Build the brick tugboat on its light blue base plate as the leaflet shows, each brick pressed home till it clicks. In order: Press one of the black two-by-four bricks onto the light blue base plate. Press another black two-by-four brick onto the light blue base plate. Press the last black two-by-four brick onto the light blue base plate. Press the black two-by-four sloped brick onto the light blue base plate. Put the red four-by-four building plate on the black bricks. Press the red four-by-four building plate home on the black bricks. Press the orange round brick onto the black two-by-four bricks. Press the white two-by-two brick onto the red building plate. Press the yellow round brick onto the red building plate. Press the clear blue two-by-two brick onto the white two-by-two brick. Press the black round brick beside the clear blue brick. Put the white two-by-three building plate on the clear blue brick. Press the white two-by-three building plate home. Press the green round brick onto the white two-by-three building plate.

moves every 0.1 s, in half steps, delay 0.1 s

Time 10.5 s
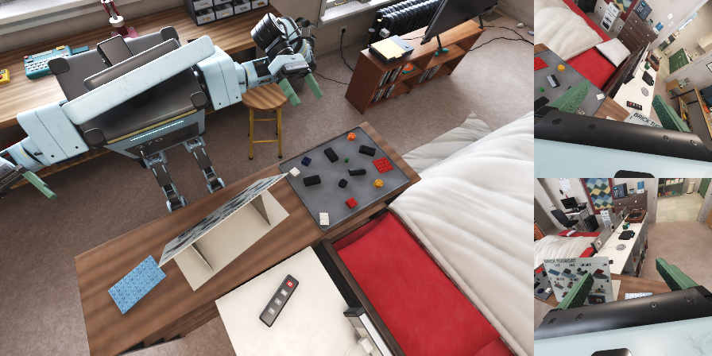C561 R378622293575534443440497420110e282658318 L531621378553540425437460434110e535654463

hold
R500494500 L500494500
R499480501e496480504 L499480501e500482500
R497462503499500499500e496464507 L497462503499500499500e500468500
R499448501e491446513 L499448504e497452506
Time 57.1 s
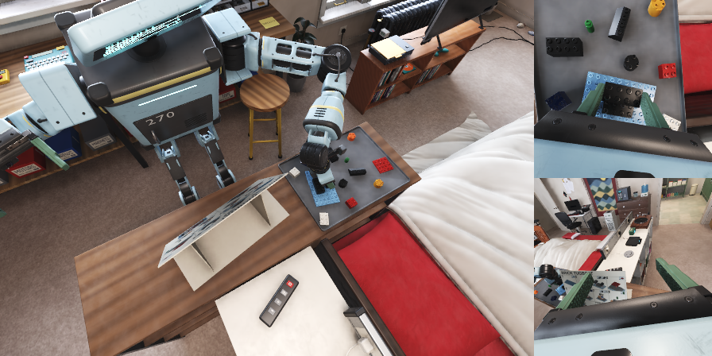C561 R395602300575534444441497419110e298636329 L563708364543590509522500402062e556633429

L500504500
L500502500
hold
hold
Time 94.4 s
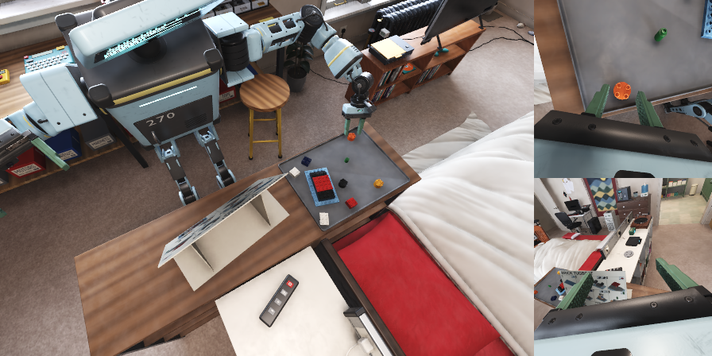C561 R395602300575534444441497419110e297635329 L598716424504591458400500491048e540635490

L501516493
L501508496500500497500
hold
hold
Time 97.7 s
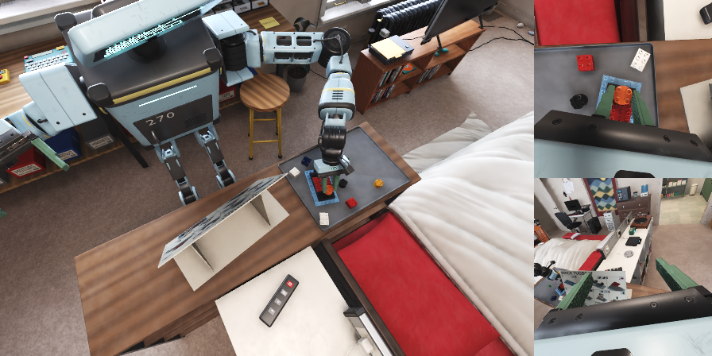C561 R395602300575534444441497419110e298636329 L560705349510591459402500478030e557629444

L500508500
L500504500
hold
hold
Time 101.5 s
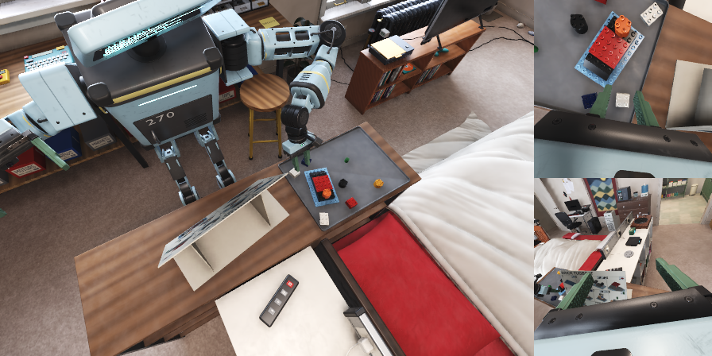C561 R395602300575534444441497419110e298636329 L534703376523592469421499439040e555630458

L479538519501488501500
L482524516
L490514510
hold
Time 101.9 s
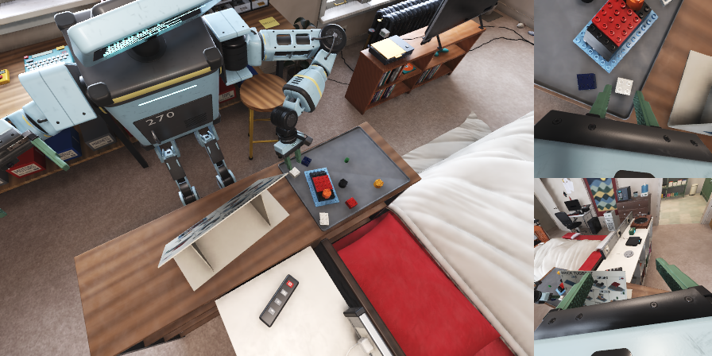C561 R396602300575534444441497419110e298636329 L530709380525592471425499433040e555632457

hold
L501502499
hold
L500500500
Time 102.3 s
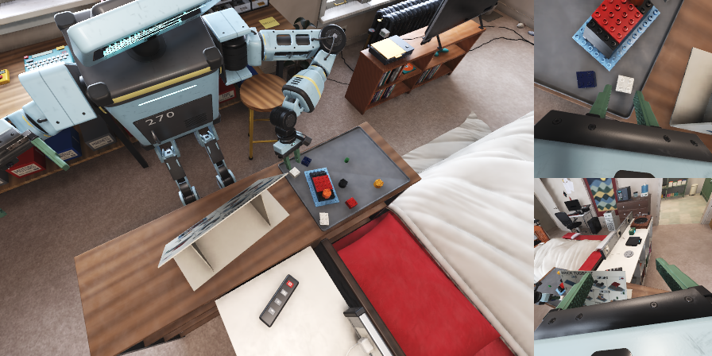C561 R395602300575534444441497419110e298636329 L530710380525592471425499434040e555633457

hold
hold
L504510496
L507520490503500500500
L508528488
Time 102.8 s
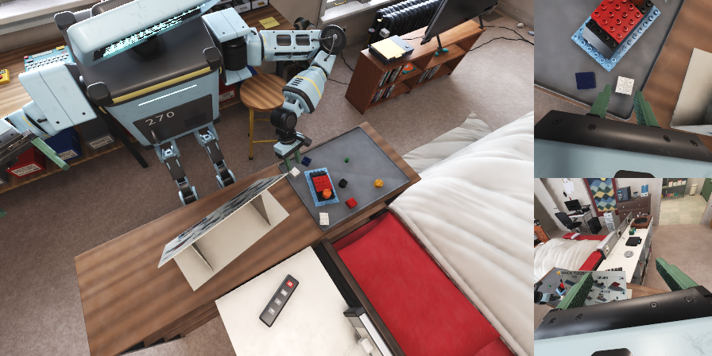C561 R395602300575534444441497419110e298636329 L531712379525593472425500434040e556633455

L508530488
L507528493
L505520494
L503510497
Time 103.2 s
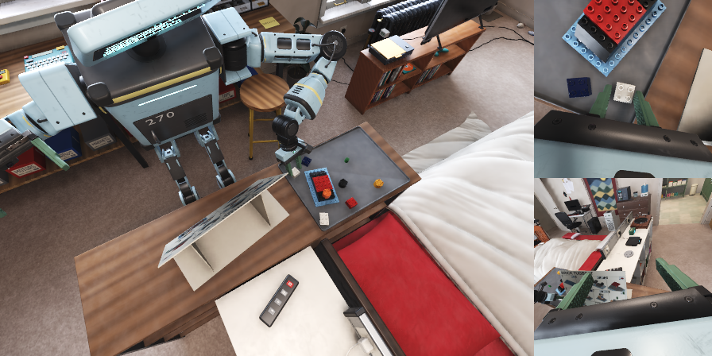C561 R395602300575534444441497419110e298636329 L532717377525593473425500434040e556635452

hold
hold
L500500500500500500460
hold
hold
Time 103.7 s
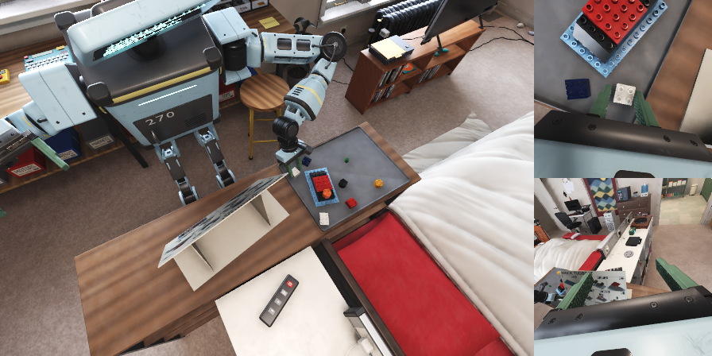C561 R395602300575534444441497419110e298636329 L532718377525593472425500433031e556635451

hold
L500496500
L500480500
L501458499500502500500
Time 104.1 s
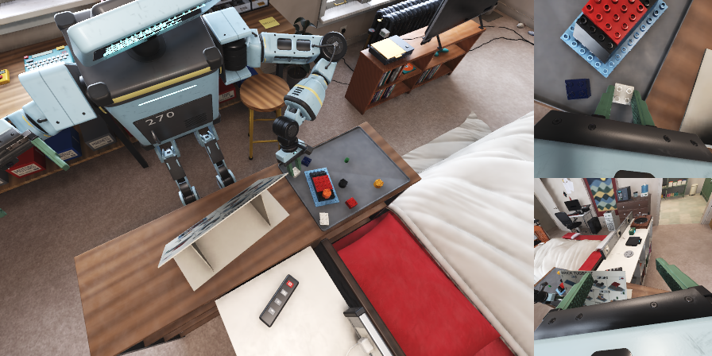C561 R395602300575534444441497419110e298636329 L532717377525593473425500433030e556635452

L513440495500510500500
L522432491500520500500
L538440483500528500500
L549456477500534500500
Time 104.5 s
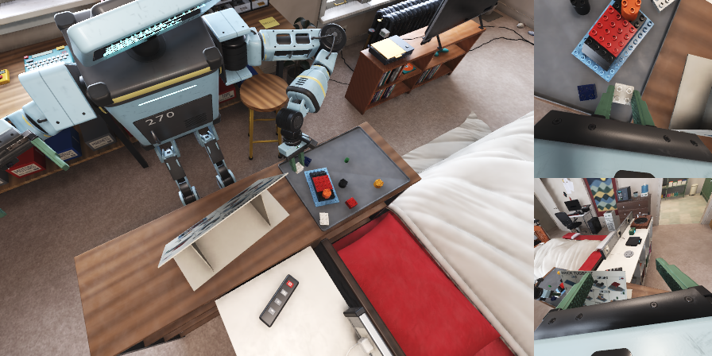C561 R395602300575534444441497419110e298636329 L535706376523593470420500440030e555631458

L556474472499536501500
L558484472499536501500
L563492471499534499500
L563500471499532499500e504490487
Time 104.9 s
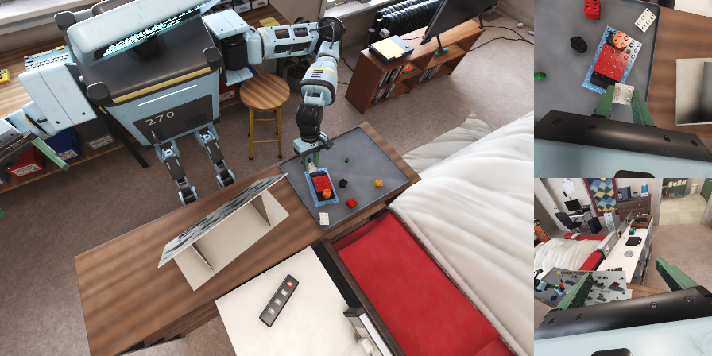C561 R395602300575534444441497419110e298636329 L546699371513593465407499462030e554629463

L547516478500522500500
L528528488500512500500
L510532495
L501524499
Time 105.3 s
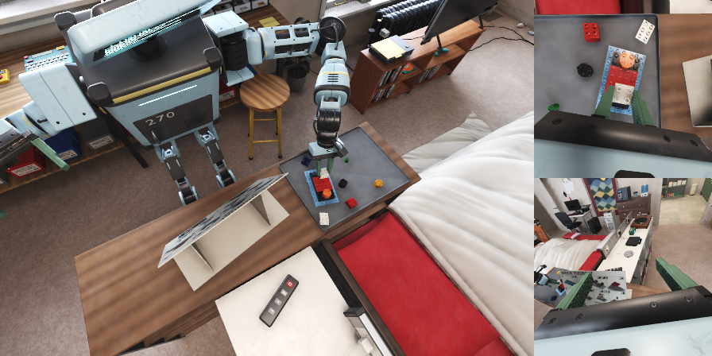C561 R395602300575534444441497419110e298636329 L557703366507593463402499479030e555629459

L499516501
L499508501
hold
hold
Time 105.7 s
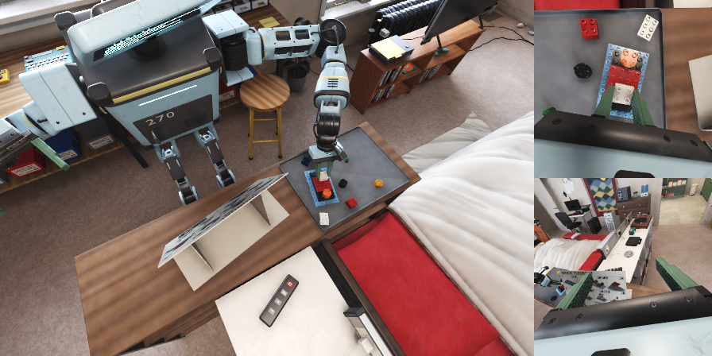C561 R395602300575534444441497419110e298636329 L557705366507593463402499479030e555629459

hold
L500506500499500499500
L500512500
L500514500
L501512499
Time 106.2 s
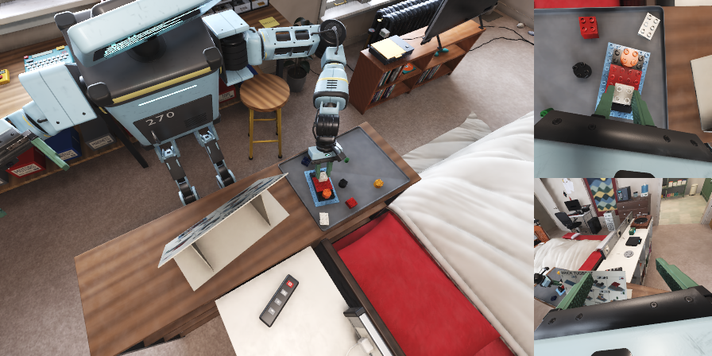C561 R395602300575534444441497419110e298636329 L557707366508592463402500479030e555629458

L500512500
L500512500
L500514500
L500520500501500499500
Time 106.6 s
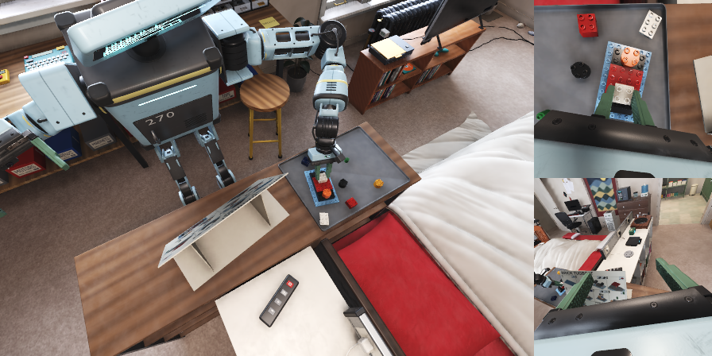C561 R395602300575534444441497419110e298636329 L557709366508592462402500479030e555630458

L500524500
L500526500
hold
hold
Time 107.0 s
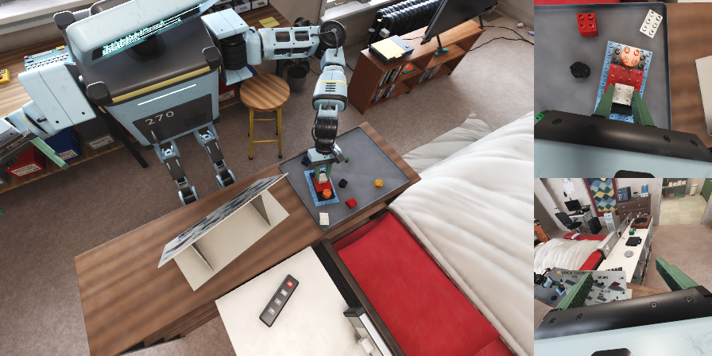C561 R395602300575534444441497419110e298636329 L557710366509592462402501479030e555630457

L499516501
L499506501
L500504500
hold
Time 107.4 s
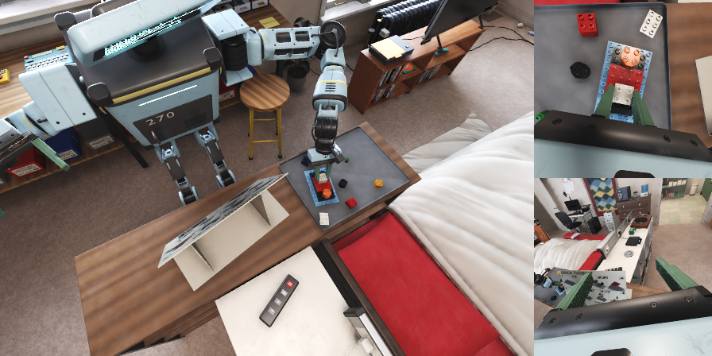C561 R395602300575535444441497419110e298636329 L557710366509592462402501479030e555630458

hold
hold
L499504501501500501518
hold
L500502500
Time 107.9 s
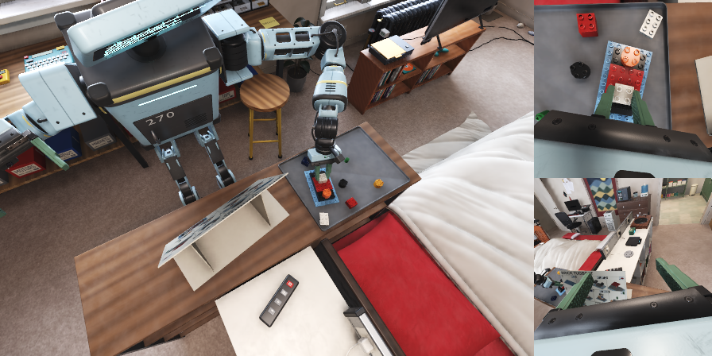C561 R395602300575534444441497419110e298636329 L557710366509592462402500479043e555630458

hold
L501496499
L503478500
L510460501500498500500
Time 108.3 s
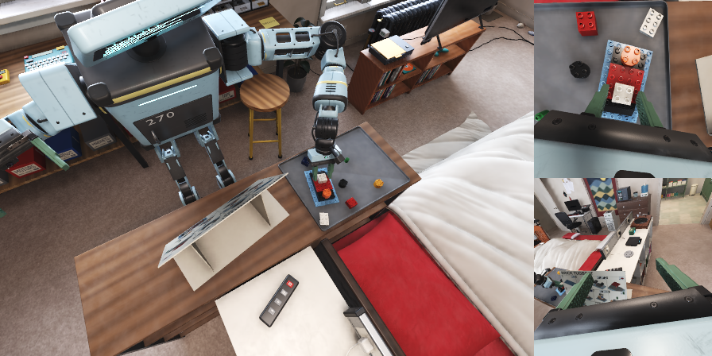C561 R395602300575534444441497419110e298636329 L557710366508592463402500479048e555630457

L537454504499492499500
L568460506499486499500
L595478506497480500500
L609496509496476499500
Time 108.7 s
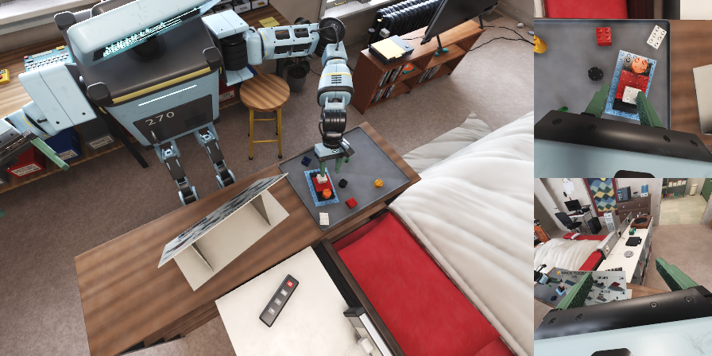C561 R395602300575534444441497419110e298636329 L568700367512592462404501472048e554629461

L614508510496472499500e503496491
L612508509494470497500e505494480
L611508507496472496500
L611512507496472496500
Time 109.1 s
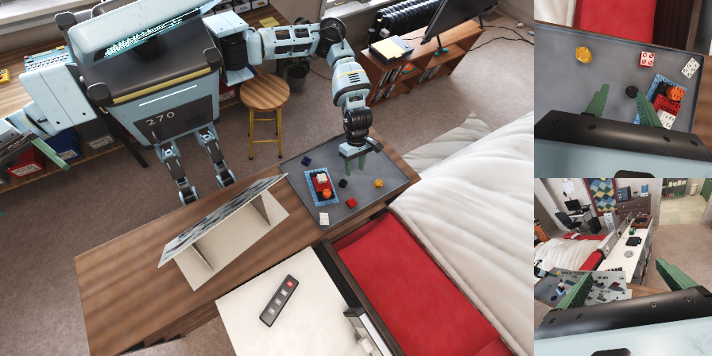C561 R395602300575534444441497419110e298636329 L589701369519591462411499454048e555628459

L596522502497478497500
L578530496497484497500
L551534490499490499500
L525532488
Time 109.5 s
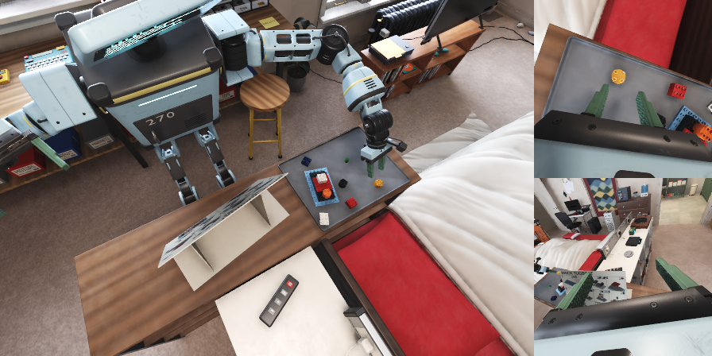C561 R395602300575534444441497419110e298636329 L612706369527589464420499439048e557631448

L508520491
L503510497
hold
L500502500
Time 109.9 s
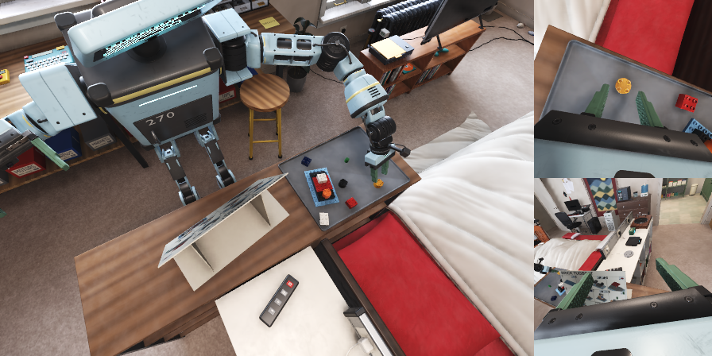C561 R395602300575534444441497419110e298636329 L614710368527589464421499439048e557632445

hold
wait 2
L503512494
L507524490
L508528486
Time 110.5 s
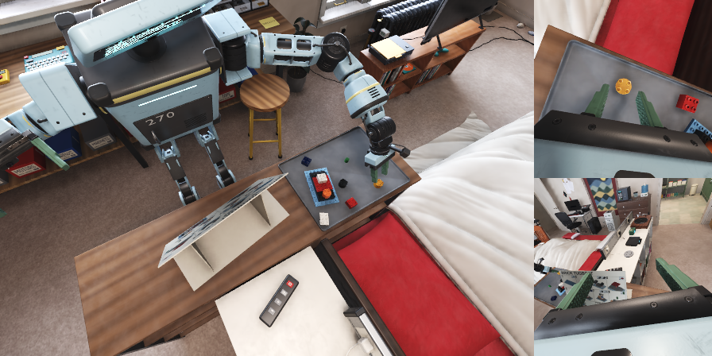C561 R395602300575534444441497419110e298636329 L614712367527589464421500439048e557634443

L509526487500500497500
L508522488
L504516493500500500500
hold
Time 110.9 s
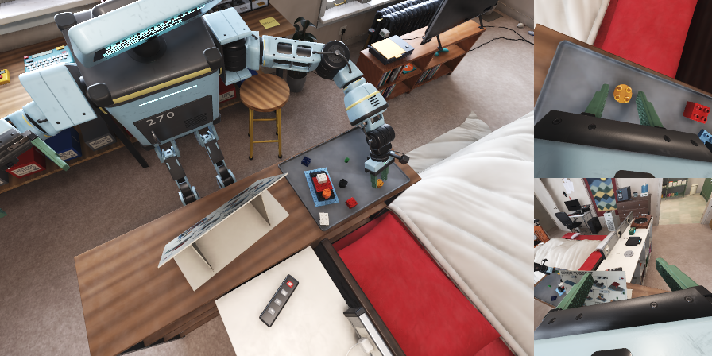C561 R395602300575534444441497419110e298636329 L616717364528589464421500439048e557636438

L501502499
hold
hold
L500500500500500500460
L500500500500500500460
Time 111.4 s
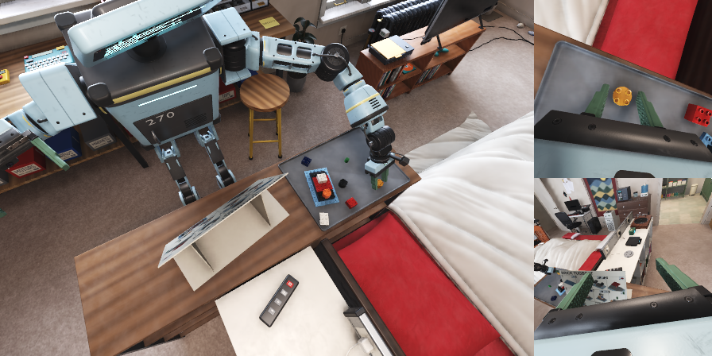C561 R395602300575534444441497419110e298636329 L616718364528589464421500439048e556637438

L500500500500500500460
L499500501500500500469
L500496500
L501480501
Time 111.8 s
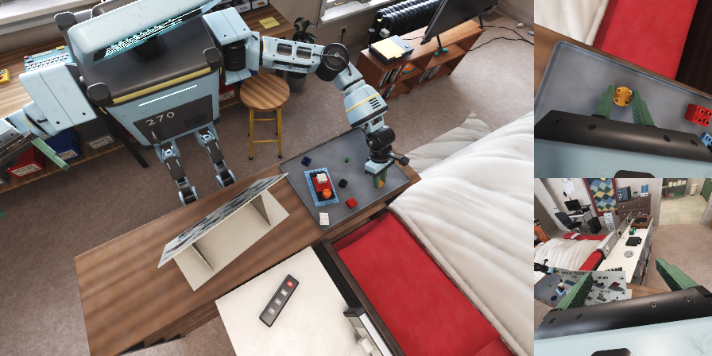C561 R395602300575534444441497419110e298636329 L616718364528589464421500439030e556636438

L500460500
L492436500500504500500
L480424498500508500500
L455428496500514500500e500464541
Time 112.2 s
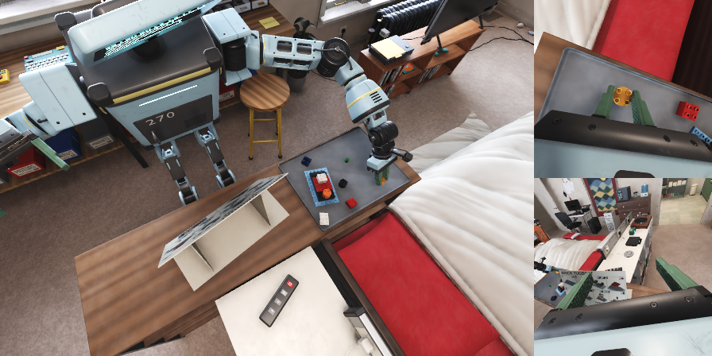C561 R396602300575534444441497419110e298636329 L615707364527589463420500441030e557631443

L428442493500518500500
L408462491500522500500
L398480490500524503500
L395490487500524503500
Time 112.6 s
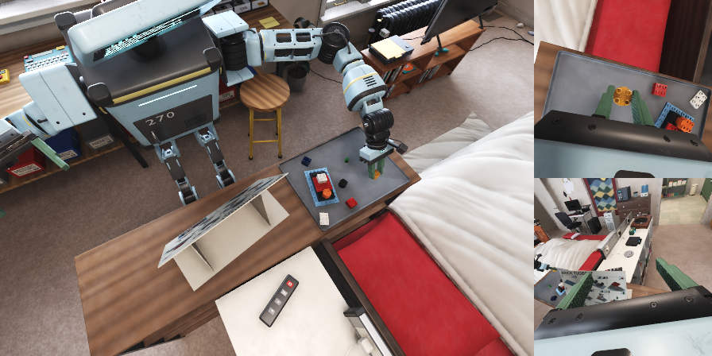C561 R395602300575534444441497419110e298636329 L601697362523589460413501451030e556627451

L395492487499524501500
L396492488499524501500
L398492490500522500500
L403498489501518501500e500494500
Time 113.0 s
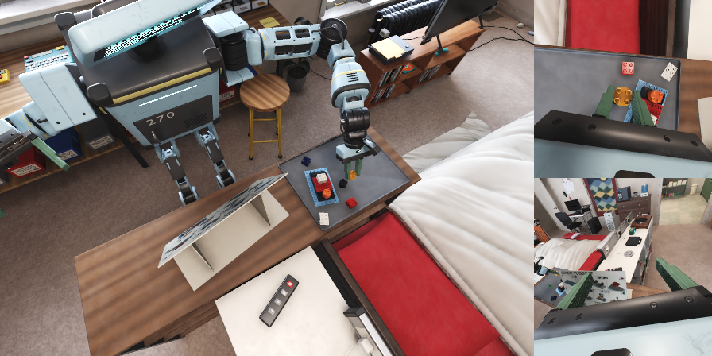C561 R395602300575534444441497419110e298636329 L575694359514589456405500469030e555628457

L416506490500514503500e501494493
L442520492499510501500
L469532498500506500500
L487530499
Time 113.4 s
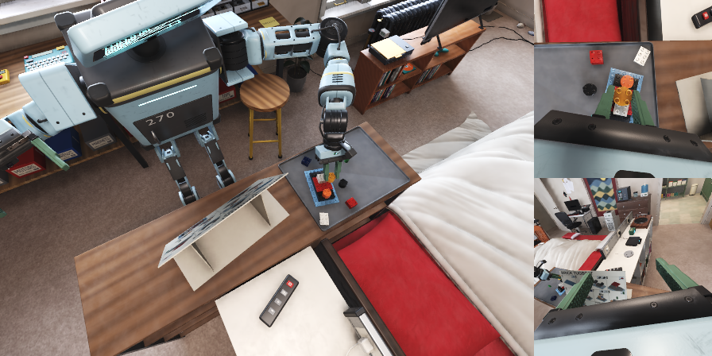C561 R395602300575535444441497419110e298636329 L560696357510589455403500478030e555627456

L497526500
L500516500
L500508500
hold
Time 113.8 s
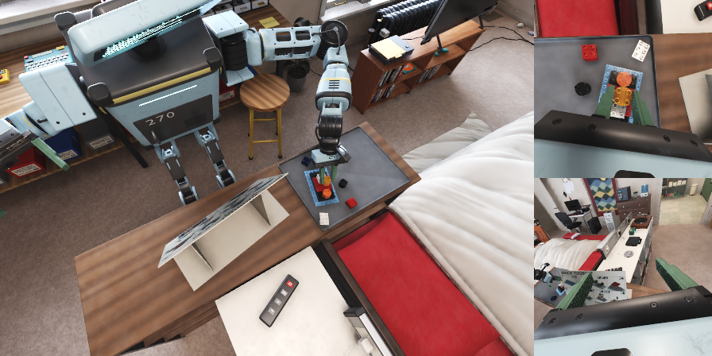C561 R395602300575534444441497419110e298636329 L559702357510589455402500479030e556628455

hold
L500500500
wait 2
L500510497
L500518497
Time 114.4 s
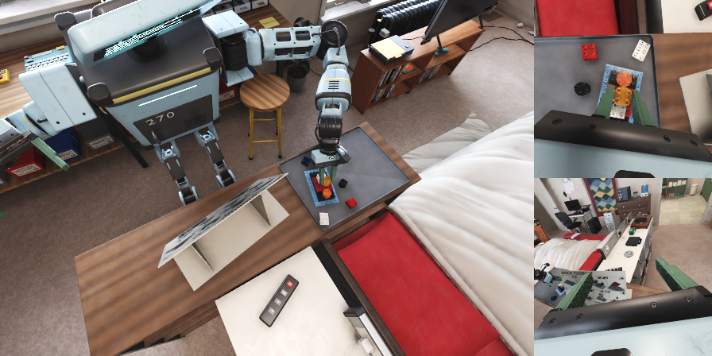C561 R395602300575534444441497419110e298636329 L559702357510589455402500479030e556629454

L500520497
L501518499
L500516503
L500514503
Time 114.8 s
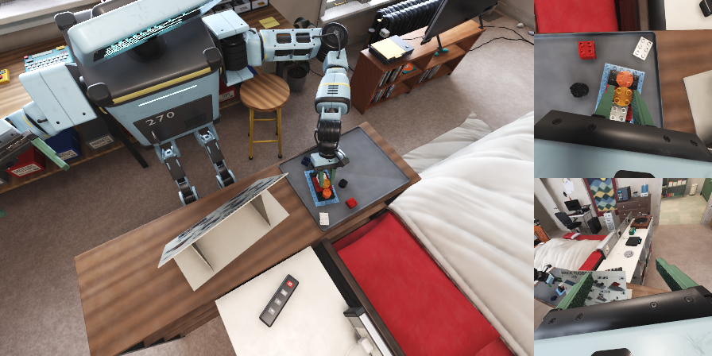C561 R395602300575534444441497419110e298636329 L559706357510589455402500479030e556629453

L499512501
L500510500
L500508500
L500508500
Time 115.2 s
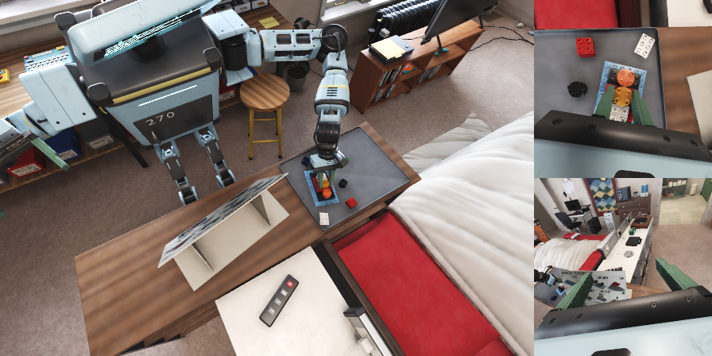C561 R395602300575534444441497419110e298636329 L559709357510589455402500479030e556630453

L500512500
L500518500
L500524500
L500526500
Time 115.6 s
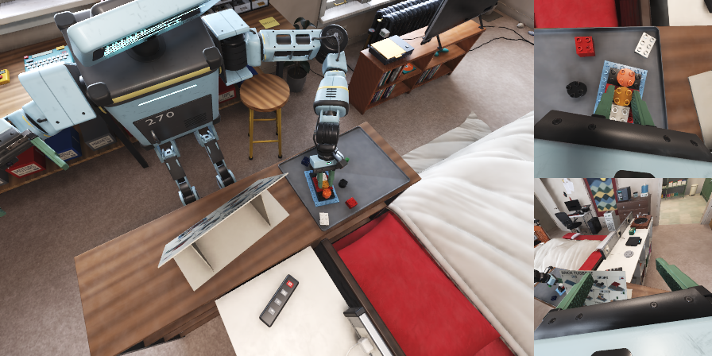C561 R395602300575534444441497419110e298636329 L559710357510588454402500479030e556631452

hold
hold
L499514501
L499506501
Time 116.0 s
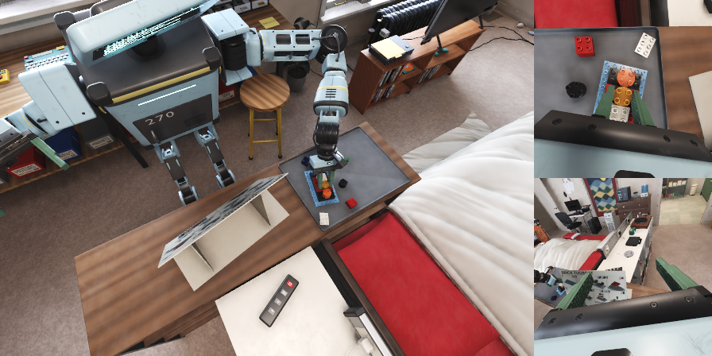C561 R395602300575534444441497419110e298636329 L559710357510588454402500478030e556631452

L500504500
hold
L500504500
hold
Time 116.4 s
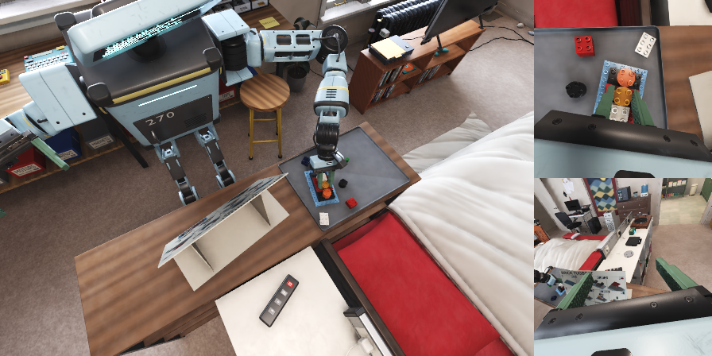C561 R395602300575534444441497419110e298636329 L559710357510588455402500479030e556631452

L500504500500502500518
hold
hold
hold
L500496500
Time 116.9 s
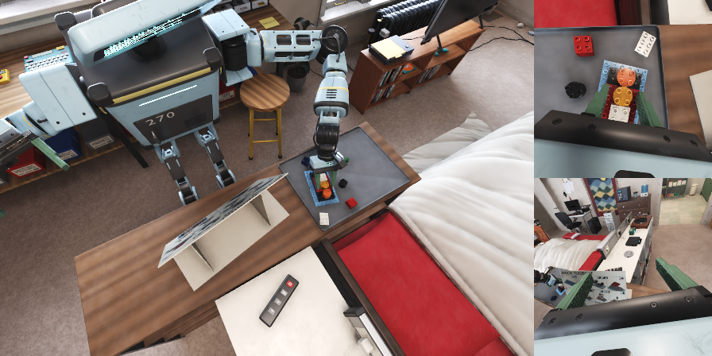C561 R395602300575534444441497419110e298636329 L559711357510588454402500479048e556631452

L500478503
L496458507500496500500
L485454527501486501500
L475460548504474501500
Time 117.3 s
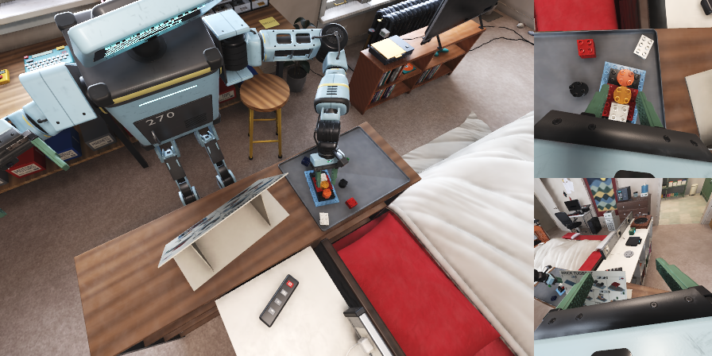C561 R395602300575534444441497419110e298636329 L558704358511589455403500477048e555630457

L472476556504466501500
L472492556504462501500
L472500553503462503500
L474504552503464503500
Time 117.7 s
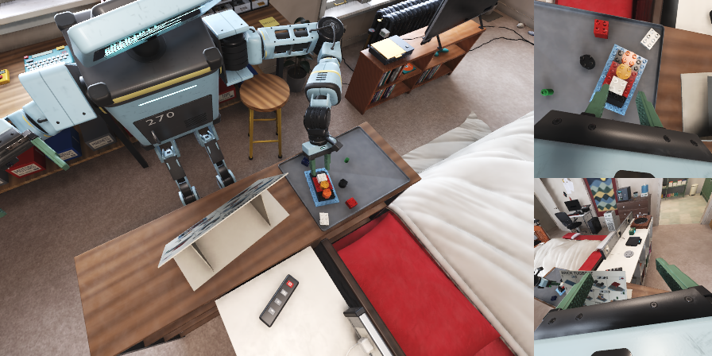C561 R395602300575534444441497419110e298636329 L553700369519590460410500456048e554630464

L474504552504464504500
L474504552506462503500
L474506552506462503500
L476510552503464503500
